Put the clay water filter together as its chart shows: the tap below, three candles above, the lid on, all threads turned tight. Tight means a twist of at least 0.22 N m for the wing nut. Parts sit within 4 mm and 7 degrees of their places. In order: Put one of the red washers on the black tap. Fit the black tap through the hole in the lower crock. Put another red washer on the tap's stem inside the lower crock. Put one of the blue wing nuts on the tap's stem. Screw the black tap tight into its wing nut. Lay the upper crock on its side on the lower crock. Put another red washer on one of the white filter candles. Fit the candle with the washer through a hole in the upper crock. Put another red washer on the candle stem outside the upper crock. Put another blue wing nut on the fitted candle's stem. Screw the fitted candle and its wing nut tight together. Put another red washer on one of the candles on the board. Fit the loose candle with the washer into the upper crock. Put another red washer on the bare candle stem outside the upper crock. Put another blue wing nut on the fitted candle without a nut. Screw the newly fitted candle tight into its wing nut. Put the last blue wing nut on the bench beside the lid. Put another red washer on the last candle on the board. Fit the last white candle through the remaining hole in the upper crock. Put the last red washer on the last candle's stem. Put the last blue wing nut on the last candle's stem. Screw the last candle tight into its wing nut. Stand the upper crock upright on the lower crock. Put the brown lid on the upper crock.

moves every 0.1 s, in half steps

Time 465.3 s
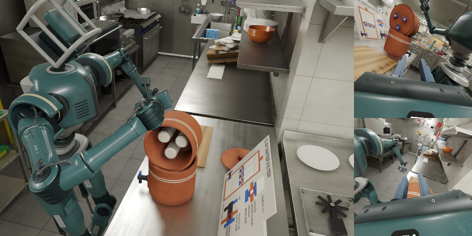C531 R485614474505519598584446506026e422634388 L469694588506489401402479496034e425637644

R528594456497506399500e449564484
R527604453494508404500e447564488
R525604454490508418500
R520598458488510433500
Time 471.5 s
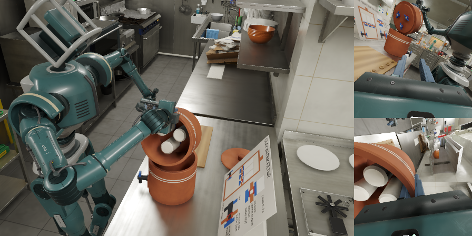C531 R502634488533533588513406530009e429637392 L470694588506489401402478496034e425636644

R499470497478512506500
R497474498477512507500
R495478497475512511500
R496482495472512512500
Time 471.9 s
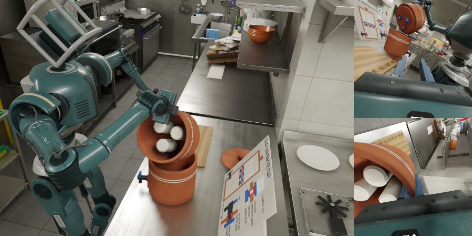C531 R502632488537556574527417549009e432625394 L470694588506489401402478496034e425636644

R496488495472512512500
R497494494474512513500e520448525
R495504493474508513500
R496514495477504512500
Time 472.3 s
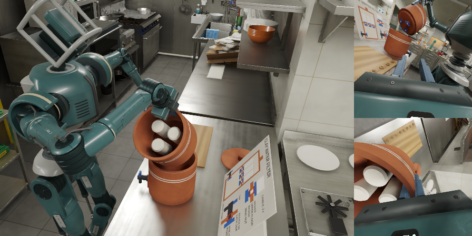C531 R502635487536572559538431561009e435616398 L470694588506489401402478496034e425636644

R497522501483500509500
R502522508486500508500
R507518516482500510500
R510518522477500512500
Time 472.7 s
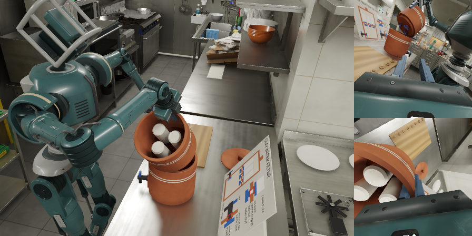C531 R503641489532579552542439567009e440615403 L470694588506489401402478496034e425636644

R513520526479500513500
R513528526479500513500
R513530526479500513500
R512532523479500513500
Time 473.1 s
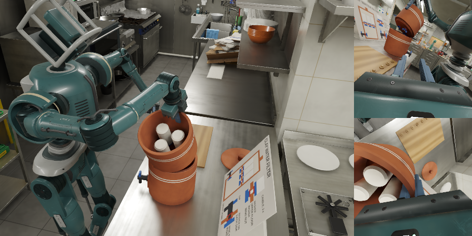C531 R507648496523590536548457577009e449611415 L470694588506489401402478496034e425636644

R513530521481500512500
R511530520484500512500
R511532520482500510500
R510532518482500510500
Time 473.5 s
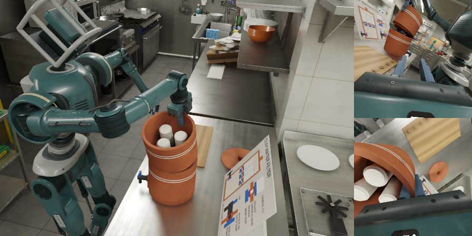C531 R510655501515596524551472581009e455610429 L470694588506489401402478496034e425637644

R510536518484500512500
R510536518485500510500
R509536517485500510500
R509530512489500507500
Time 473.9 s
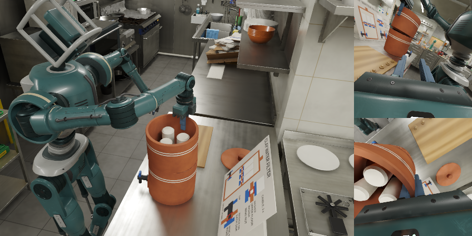C531 R513664505504600507553492585009e460612444 L470694588506489401402478496034e425636644

R505524507493500505500
R503518506496500502500
R504516505499500502500
R502512504503500499500
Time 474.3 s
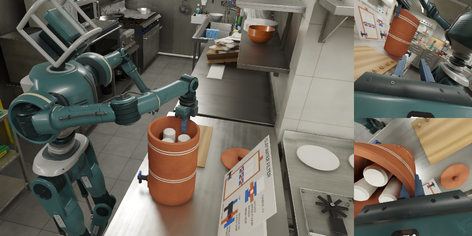C531 R514667506500600500553500585009e461614452 L469694588506489401402478496034e425636644

hold
hold
R499484497511500493500
R495464493519500488500
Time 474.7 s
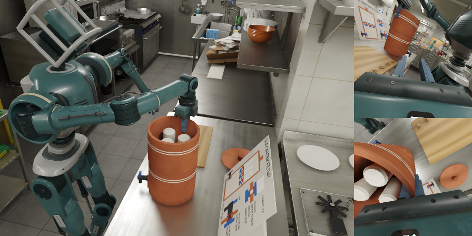C531 R514667506501600501553499585009e461614451 L470694588506488401402478496034e425637644

R491444483528500484500e487472427
R486438480532498481500e479472416
R484434477533500480500e476482410
R482438476532500481500e474490413
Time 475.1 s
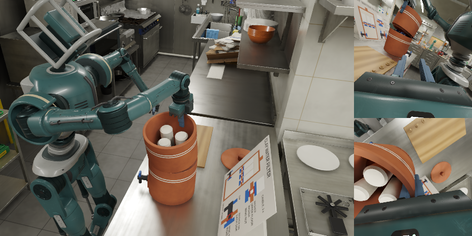C531 R511655501514596522552474581009e456609433 L470694588506489401402478496034e425637644

R485452478528498484500
R488472488518498490500
R500496504504500498500
R509514517493500505500
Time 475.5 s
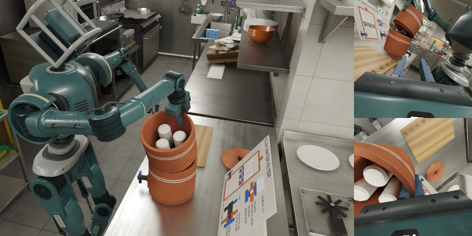C531 R509653499517595527550468580009e453609424 L469694588506489401402478496034e425637644

R514522524488500509500
R514524524487500506500
R512524523487500506500
R511524520489500507500
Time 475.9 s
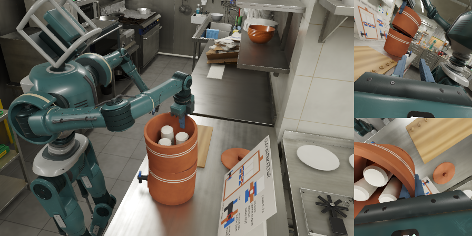C531 R512660503508599514553484584009e458610437 L469694588506489401402478496034e425637644

R510524518489500507500
R510524518490500506500
R508520514494500503500
R506512513497498501500
